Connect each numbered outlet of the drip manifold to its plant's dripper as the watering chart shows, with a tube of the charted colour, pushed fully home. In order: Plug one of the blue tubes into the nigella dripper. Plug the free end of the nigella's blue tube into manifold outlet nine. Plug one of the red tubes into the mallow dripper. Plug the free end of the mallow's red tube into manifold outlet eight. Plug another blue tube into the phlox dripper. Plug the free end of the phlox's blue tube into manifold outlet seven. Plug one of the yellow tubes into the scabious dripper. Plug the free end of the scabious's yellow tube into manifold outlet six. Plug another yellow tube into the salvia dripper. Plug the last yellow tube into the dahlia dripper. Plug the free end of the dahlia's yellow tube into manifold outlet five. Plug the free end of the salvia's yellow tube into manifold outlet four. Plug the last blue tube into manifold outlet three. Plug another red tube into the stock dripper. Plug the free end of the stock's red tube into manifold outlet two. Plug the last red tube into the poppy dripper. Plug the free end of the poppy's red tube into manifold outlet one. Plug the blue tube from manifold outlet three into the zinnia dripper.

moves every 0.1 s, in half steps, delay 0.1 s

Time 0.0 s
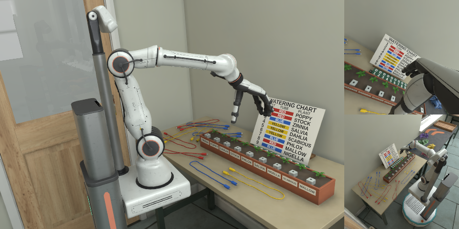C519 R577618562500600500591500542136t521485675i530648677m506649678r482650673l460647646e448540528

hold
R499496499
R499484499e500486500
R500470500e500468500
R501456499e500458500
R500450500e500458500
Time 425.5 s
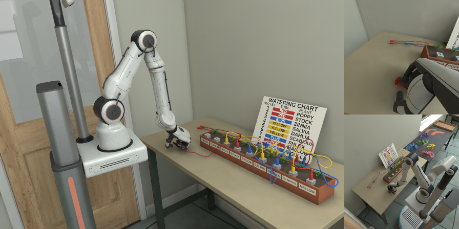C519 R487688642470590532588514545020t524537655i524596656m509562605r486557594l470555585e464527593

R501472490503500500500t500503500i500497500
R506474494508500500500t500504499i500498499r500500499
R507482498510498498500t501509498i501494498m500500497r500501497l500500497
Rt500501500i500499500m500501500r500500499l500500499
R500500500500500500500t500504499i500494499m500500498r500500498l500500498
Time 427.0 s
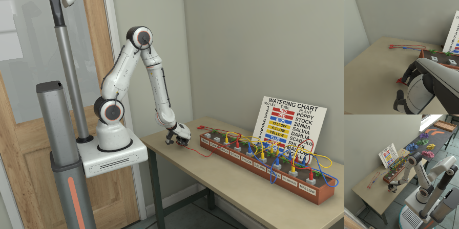C519 R488682641470589536588511546015t524541654i525593656m509562605r486557594l470555585e461523588

hold
hold
hold
R509486508494516503500
R517476517490530504500
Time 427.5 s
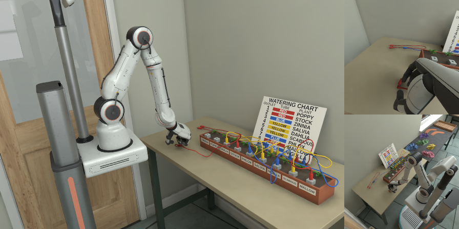C519 R488682641470589536588511546015t524541654i525593656m509562605r486557594l470555585e461523588

R517474520490536504500
R513478515493538502500
R510482515497538500500
R507488513499536499500
R507492510500536497500
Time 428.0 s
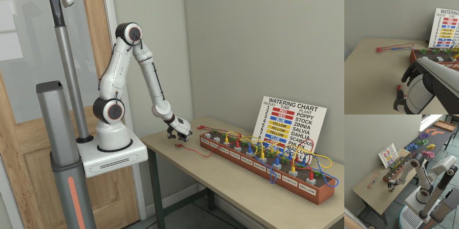C519 R493676645479590539598516514015t524541654i525593656m509562605r486557594l470555585e449517590

R503492508500536497500
R500494506501536496500
R497494503501536493500
R491496497501538493500
R487498496501540493500
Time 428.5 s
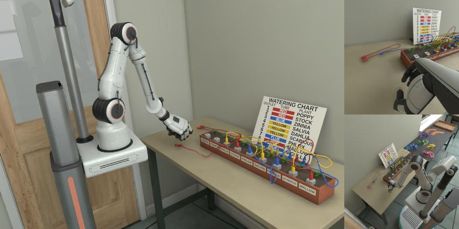C519 R494674648494590544598515484015t524541654i525593656m509562605r486557594l470555585e442517595

R486500497501542493500
R484502496500544492500
R483508495500548492500
R482510496500552492500
R480514495498554490500
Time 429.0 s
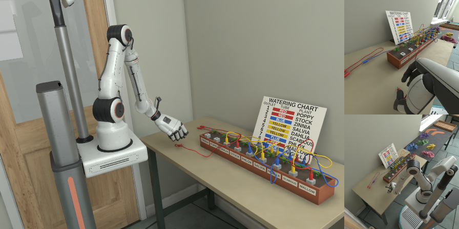C519 R492674647521588543582508443015t524541654i525593656m509562605r486557594l470555585e435520605

R479518493497556489500
R476522493498554490500
R474524492498550490500
R476522491498542493500
R480520492500532494500
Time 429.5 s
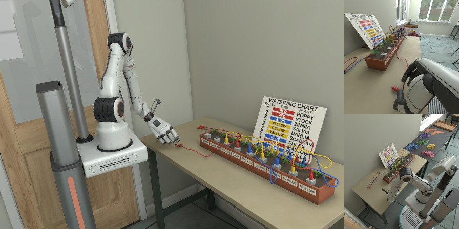C519 R487679645547585525545501411015t524541654i525593656m509562605r486557594l470555585e430530622

R487512493500520497500
R494506497499508499500
hold
hold
hold
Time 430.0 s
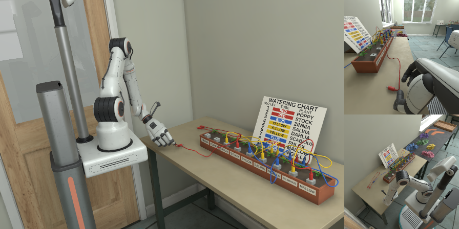C519 R484682644553583516529500404015t524541654i525593656m509562605r486557594l470555585e429535627

R517508503500498500500
R534520508500494500500
R543526511501492501500
R540522511501494501500
R523522505500496500500
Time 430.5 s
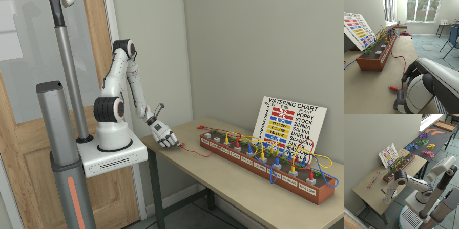C519 R491686646551584518533500406015t524541654i525593656m509562605r486557594l470555585e434538629

R506522500
R499518499
R499514499
hold
Ri499500501
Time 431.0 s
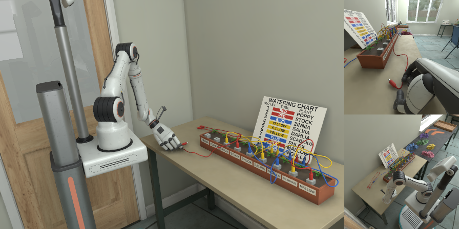C519 R493691647552584518535499406015t525541654i525593655m509562605r486557594l470555585e436543632

Rt500506500i499501501
hold
Rt500504500
Ri499501501
Rt499501500
hold
Rt499502500i499502501
hold
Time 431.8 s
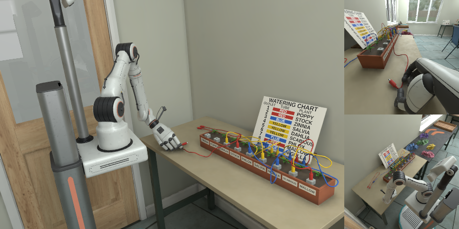C519 R493691647552584518535499406009t525547654i525594655m509562605r486557594l470555585e436543632

hold
Rt500502501
hold
hold
Rt499501500
R499506496
hold
Rt499501500
hold
hold
Rt499501500
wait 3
Rt499497500
Rt500500499i500498500m500500498r500500498l500500498
Rt501506497i501493499m500500495r500500496l501500496
Rt501512495i501489497r500500496l501501496
Rt501511495i501489496m500500495r500500496l501501496
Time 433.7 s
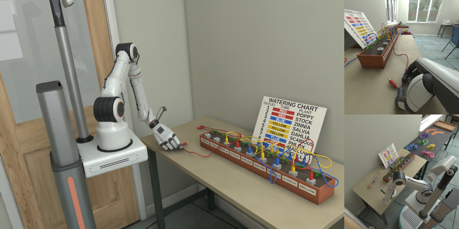C519 R493691647551584518535499406004t525551653i525592654m509562603r486557592l470555583e436543632

Rt500510496i501490497m500500495r500500496l501501496
Rr500501496
Rt500509496i501491498m500500496r500501496l500501497
Rt501510495i502490497m500500496r500501496l500501497
Rt501510496m500500496r500501496l500501497
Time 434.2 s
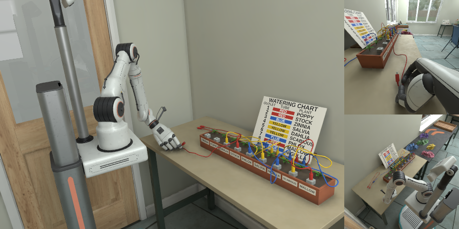C519 R493691647551584518535499406000t526556652i525587653m509562596r486557586l470557577e436543632

Ri502490497m500501496r500501496l500501497
Rt500510496i501490497r499501497
Ri501489496m500502498r499502498l500501498
Rt500510495
Ri502489496m500501499r500502499
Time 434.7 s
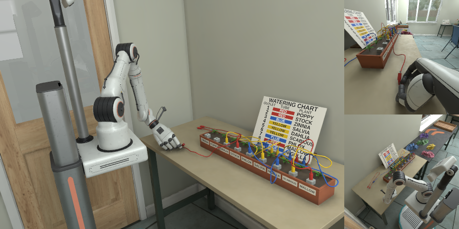C519 R493691646551584518535500406000t526559652i525586654m509563590r486559580l469559573e436543632

Rt501510495r500502499
Ri502489496
Rt500510496
hold
Ri502489495
